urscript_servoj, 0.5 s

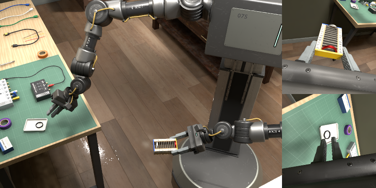R joints 62 79 -114 79 -12 -37 -126, 418 -789 837, 40 -62 -68, 34 -59 73, 14. L joints 45 4 -98 86 3 -23 -129, 428 -217 842, 31 -85 -43, -94 -35 0, 61. Torso joints 800. Camera 1246 -91 1919, -69 -22 -69, -31 95 0
servoj([1.0854, 1.3776, -1.9845, 1.3873, -0.2060, -0.6456, -2.2038]) # right
rq_move(223) # right
servoj([0.7839, 0.0778, -1.7103, 1.4937, 0.0496, -0.3948, -2.2574]) # left
rq_move(114) # left
set_torso([0.800])

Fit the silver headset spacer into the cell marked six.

servoj([1.1901, 1.4124, -1.8200, 1.7675, -0.6798, -0.7483, -1.8795]) # right
rq_move(128) # left
